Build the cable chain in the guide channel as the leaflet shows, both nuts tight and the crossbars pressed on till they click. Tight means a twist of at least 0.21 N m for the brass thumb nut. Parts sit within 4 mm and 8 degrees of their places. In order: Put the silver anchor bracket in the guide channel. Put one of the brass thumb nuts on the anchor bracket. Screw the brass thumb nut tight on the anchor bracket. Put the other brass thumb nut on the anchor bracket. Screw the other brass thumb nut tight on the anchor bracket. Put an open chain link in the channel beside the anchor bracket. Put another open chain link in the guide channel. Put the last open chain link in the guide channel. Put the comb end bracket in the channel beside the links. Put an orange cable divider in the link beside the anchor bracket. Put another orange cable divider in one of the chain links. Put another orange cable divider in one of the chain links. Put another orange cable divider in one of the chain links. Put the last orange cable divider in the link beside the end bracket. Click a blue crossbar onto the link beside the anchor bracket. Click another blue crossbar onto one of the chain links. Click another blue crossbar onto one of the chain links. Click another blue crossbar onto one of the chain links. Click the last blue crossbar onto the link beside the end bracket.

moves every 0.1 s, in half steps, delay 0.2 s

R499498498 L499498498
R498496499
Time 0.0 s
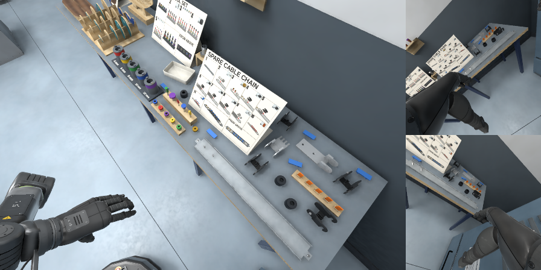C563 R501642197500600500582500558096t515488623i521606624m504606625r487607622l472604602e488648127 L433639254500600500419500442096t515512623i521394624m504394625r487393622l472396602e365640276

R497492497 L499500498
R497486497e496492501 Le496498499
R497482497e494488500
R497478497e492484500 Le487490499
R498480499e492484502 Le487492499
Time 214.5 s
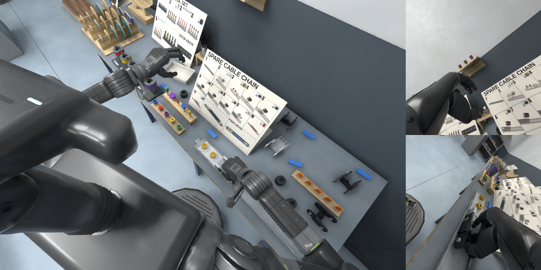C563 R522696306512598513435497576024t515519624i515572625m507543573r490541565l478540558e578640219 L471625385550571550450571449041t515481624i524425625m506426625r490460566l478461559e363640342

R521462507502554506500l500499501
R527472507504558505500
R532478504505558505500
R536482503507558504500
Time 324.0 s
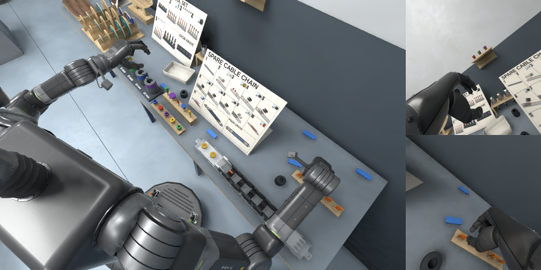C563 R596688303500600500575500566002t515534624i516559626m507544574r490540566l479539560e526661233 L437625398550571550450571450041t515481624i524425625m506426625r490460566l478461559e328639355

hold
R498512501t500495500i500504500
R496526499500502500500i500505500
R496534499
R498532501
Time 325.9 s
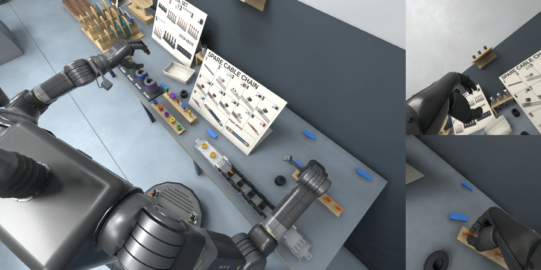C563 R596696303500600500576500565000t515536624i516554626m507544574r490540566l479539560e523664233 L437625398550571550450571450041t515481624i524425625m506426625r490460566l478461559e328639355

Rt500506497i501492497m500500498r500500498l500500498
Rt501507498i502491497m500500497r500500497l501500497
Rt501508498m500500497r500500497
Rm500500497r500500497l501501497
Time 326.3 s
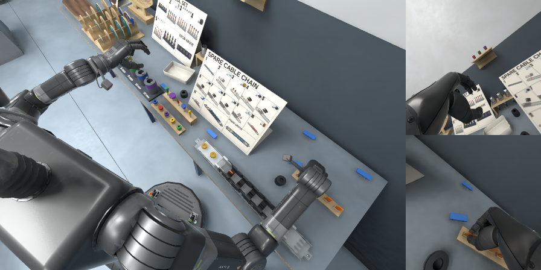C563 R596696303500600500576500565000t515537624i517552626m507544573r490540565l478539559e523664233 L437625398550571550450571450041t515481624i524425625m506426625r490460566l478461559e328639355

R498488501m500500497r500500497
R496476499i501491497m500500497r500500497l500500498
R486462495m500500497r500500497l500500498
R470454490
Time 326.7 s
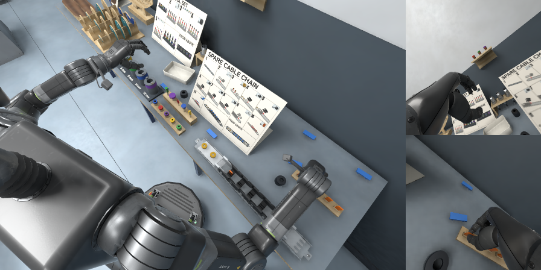C563 R595695303500600500576500565000t515538624i517552626m507544569r490540561l479540555e524663233 L437625398550571550450571450041t515481624i524425625m506426625r490460566l478461559e328639355

R442454479m500500497r500501498l500501498
R419458468501500498500
R405466462
R402472461502500499500i501492497r500501499
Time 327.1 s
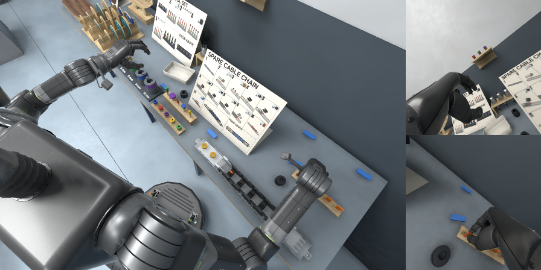C563 R587686300501600500576499565000t515538624i517552626m507544565r490541558l479541553e520664226 L437625398550571550450571450041t515481624i524425625m506426625r490460566l478461559e328639355

R401480463
R398486468500500500500
R395494481
R395500496499500502500
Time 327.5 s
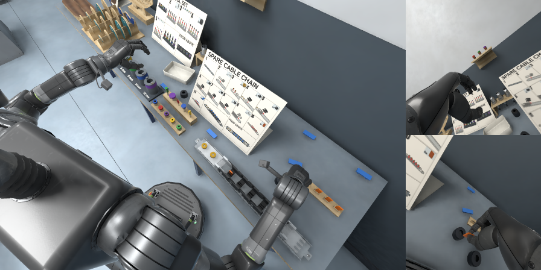C563 R567681292502600502576497565000t515538624i517552626m507544565r490542557l479541552e507668215 L437625397550571550450571450041t515481624i524425625m506426625r490460566l478461559e328639355

R397508510497498505500
R397512518
R408520521497500503500
R427526520
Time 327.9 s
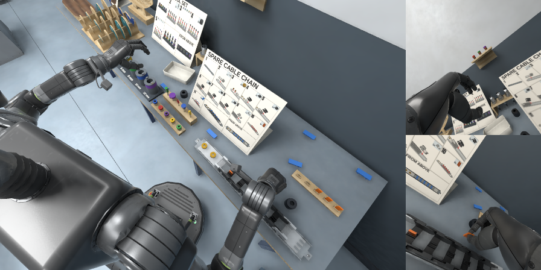C563 R545681291501600501576498565000t515538624i517552626m507544565r490542557l479541552e496671213 L437625397550571550450571450041t515481624i524425625m506426625r490460566l478461559e328639355

R458536514499500502500
R485542506
R501534502
R504524499
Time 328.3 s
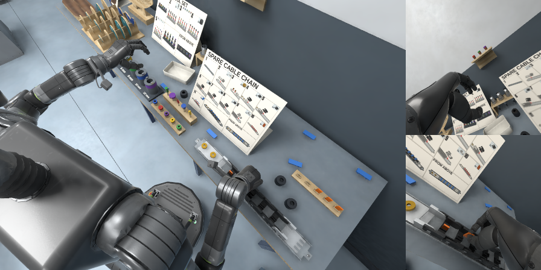C563 R531687295501600500576500565000t515538624i517552626m507544565r490542557l479541552e488673212 L437625398550571550450571450041t515481624i524425625m506426625r490460566l478461559e328639355

hold
hold
hold
hold
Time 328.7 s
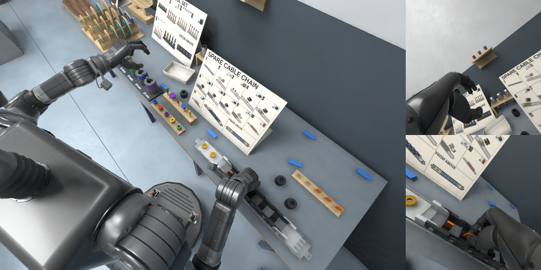C563 R532692295500600500576500565000t515538624i517552626m507544565r490542557l479541552e487673211 L437625397550571550450571450041t515481624i524425625m506426625r490460566l478461559e328639355

R501500502
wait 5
R502500501t502507498
R504500501
hold
hold
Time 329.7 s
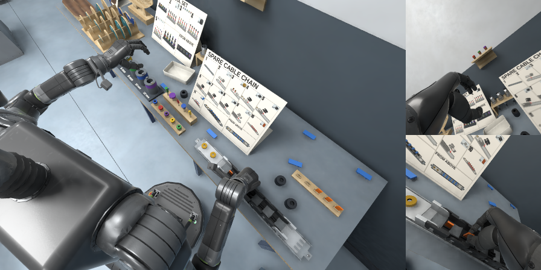C563 R532692295500600500576500565000t515538624i517552626m507544565r490542557l479541552e487673211 L437625397550571550450571450041t515481624i524425625m506426625r490460566l478461559e328639355

hold
R502500501500502500500
R502504501502506499500
R503508503502508501500
R502510501
R502510501500502500500
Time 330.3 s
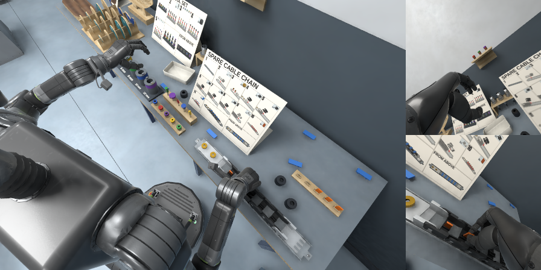C563 R532692295500600501578499563000t515538624i517552626m507544565r490542557l479541552e485674212 L437625397550571550450571450041t515481624i524425625m506426625r490460566l478461559e328639355

R502512499
R502512499500502500500
R502510501
R501506502
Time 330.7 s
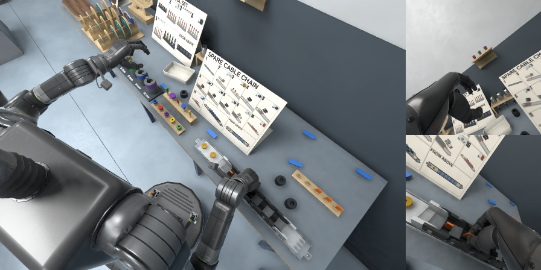C563 R533695295500600501579499562000t515538624i517552626m507544565r490542557l479541552e484674212 L437625397550571550450571450041t515481624i524425625m506426625r490460566l478461559e328639355

hold
hold
Ri501494498
Rt501503499i500497499
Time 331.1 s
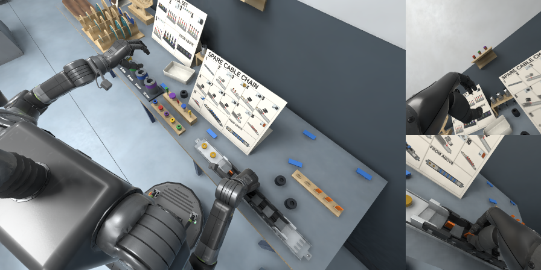C563 R533696295500600501579499561000t516538624i517552626m507544565r490542557l479541552e483674212 L437625397550571550450571450041t515481624i524425625m506426625r490460566l478461559e328639355

Rt500499500i500501500
hold
Rt500498500i500501500
Rt500498500i500502500
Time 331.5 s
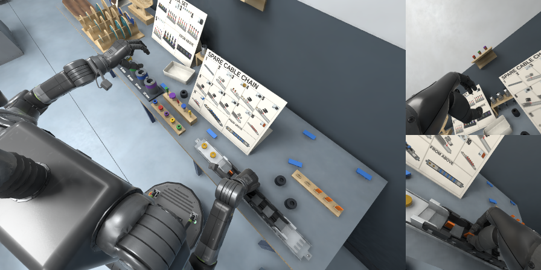C563 R533696295500600501579499561000t515536624i517553626m507544565r490542557l479541552e483674212 L437625397550571550450571450041t515481624i524425625m506426625r490460566l478461559e328639355

Rt500497500i499503500
Ri499505500m500500502r500499502l500499501
Rt500499500m500499505r500500503l500499504
Ri499505500r500500503
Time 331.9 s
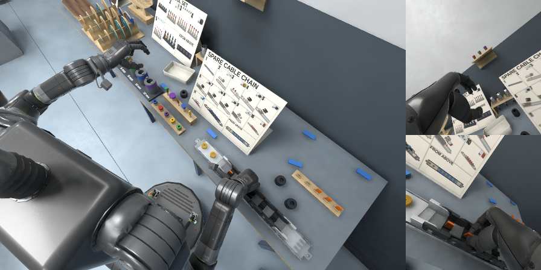C563 R533696295500600501579499561000t515534624i516555626m507544565r490542557l479541552e483674212 L437625397550571550450571450041t515481624i524425625m506426625r490460566l478461559e328639355

Rt500499500i499505500m500500502r500500502l500500502
R502492501i499506501
R502482501
R507466504t500500501i500503501m499500505r500499505l501499504
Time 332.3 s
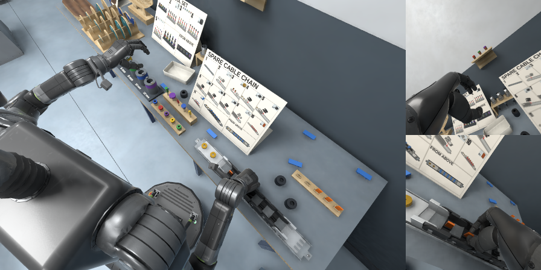C563 R532696295500600501579499561000t515535624i516556624m507543569r490541561l478540556e484674212 L437625397550571550450571450041t515481624i524425625m506426625r490460566l478461559e328639355

R517452508t500505499i500496499m499500504r500499504l501499503
R542450516501498498500t500501500i500499500m500500503
R572460522503498495500t500499500m500500502r500500501l500500501
R597476519m500500501
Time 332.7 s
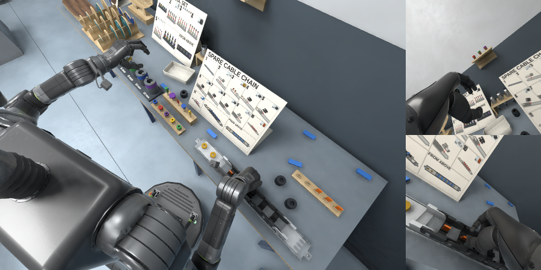C563 R535688296500600502579499561000t515537624i516558625m506544573r490540565l479539559e490674216 L437625397550571550450571450041t515481624i524425625m506426625r490460566l478461559e328639355

R605490513501498498500
R606498502501498498500
R606504494501498498500
R604506486
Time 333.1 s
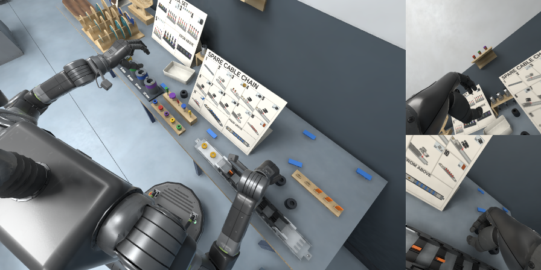C563 R555684300503600503578496563001t515535624i516559625m506543574r490540566l479539560e504672221 L437625398550571550450571450041t515481624i524425625m506426625r490460566l478461559e328639355

R605508482500498500500
R604508478
R603508476500498500500
R602506472498498501500
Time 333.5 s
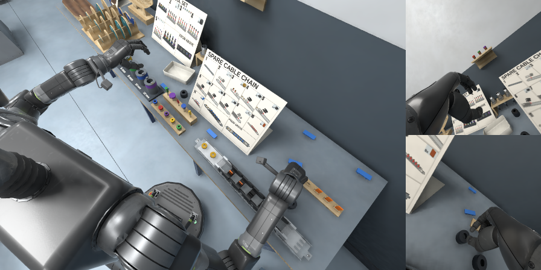C563 R574685297502600503577496564001t515535624i516559625m506543574r490540566l479539560e512668222 L437625397550571550450571450041t515481624i524425625m506426625r490460566l478461559e328639355

R600506471496498501500
R596504472
R586504472498498501500
R563502479498498501500
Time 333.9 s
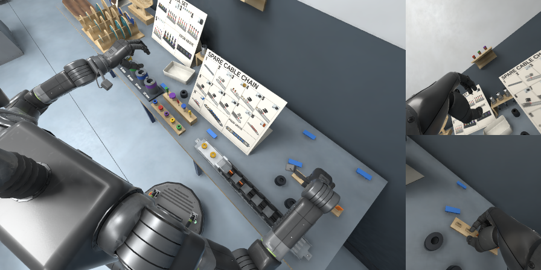C563 R598687290501600501576499565001t515535624i516559625m506543574r490540566l479539560e525659225 L437625397550571550450571450041t515481624i524425625m506426625r490460566l478461559e328639355

R540500487
R519500495
hold
hold
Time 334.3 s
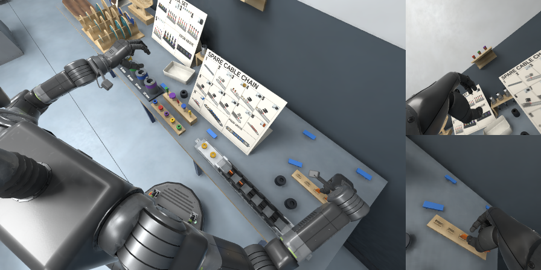C563 R611688286500600500575500566001t515535624i516559625m506543574r490540566l479539560e531655227 L437625397550571550450571450041t515481624i524425625m506426625r490460566l478461559e328639355

R498496501500500500500
R498498501
R498502501t500496500i500504500
R496514501500502500500t500495500i499505500
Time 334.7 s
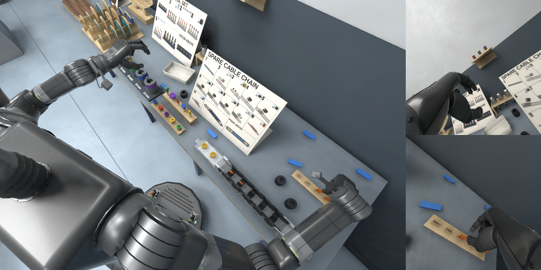C563 R611688286500600500575500566001t515535624i516559625m506543574r490540566l479539560e531655227 L437625397550571550450571450041t515481624i524425625m506426625r490460566l478461559e328639355

R494526500
R494534500500502500500
R498532501t500499500
R498522501
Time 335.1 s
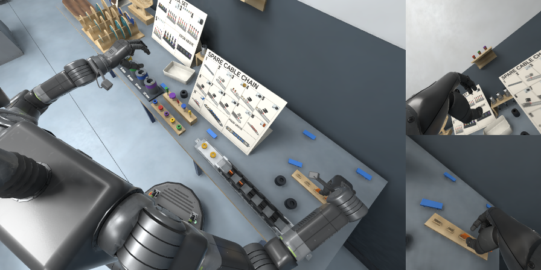C563 R610693286500600500576500565008t515530624i515563625m506544574r490540566l479539560e529657227 L437625397550571550450571450041t515481624i524425625m506426625r490460566l478461559e328639355

R498512501
hold
hold
hold
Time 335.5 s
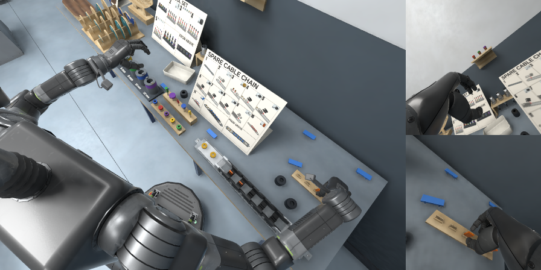C563 R610696286500600500576500565009t515530624i515564625m506544574r490540566l479539560e528658228 L437625397550571550450571450041t515481624i524425625m506426625r490460566l478461559e328639355

hold
hold
R498496501
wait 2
Rt500501500i500499500
Rt500505500i501495500
hold
Rt500505500i501495500
Rt500504500i500495500
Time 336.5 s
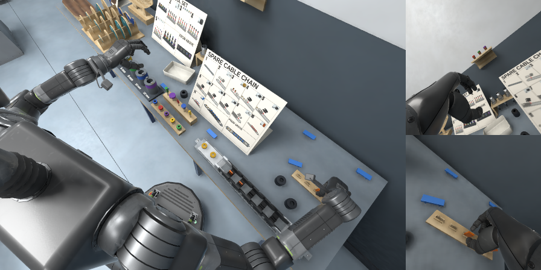C563 R610696286500600500576500565005t515532624i516561626m506544574r490540566l479539560e528658228 L437625397550571550450571450041t515481624i524425625m506426625r490460566l478461559e328639355

Rt500504500i500495500
Rt500504500i500494500
Rt500504500i501495500
Rt500501499i501497499
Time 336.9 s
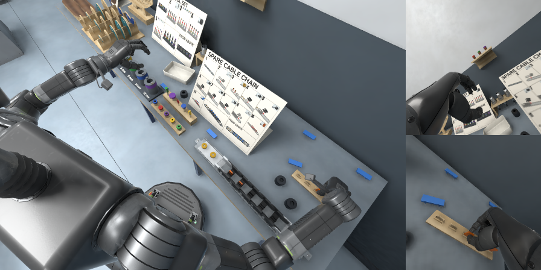C563 R610696286500600500576500565000t515537624i516556626m506544574r490540566l479539560e528658228 L437625397550571550450571450041t515481624i524425625m506426625r490460566l478461559e328639355

R498498501t500506498i501493498m500500498r500500499l500500499
Rt501508497i501493497m500500497r500500497l501500497
Ri501492497m500500497
Rt501508498m500500497r500500497l501501497
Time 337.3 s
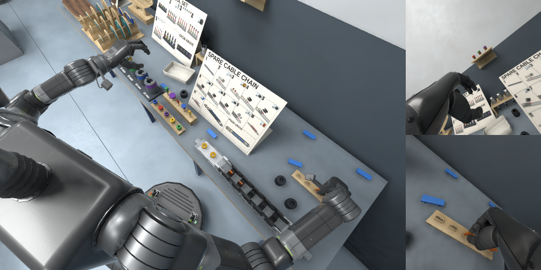C563 R610696286500600500576500565000t515538624i516553626m506544573r490540565l479539559e528658228 L437625397550571550450571450041t515481624i524425625m506426625r490460566l478461559e328639355

Ri501492497m500500497r500500497l500500497
Rm500500497l500500498
Rm500500497r500500497l500500498
R498490501
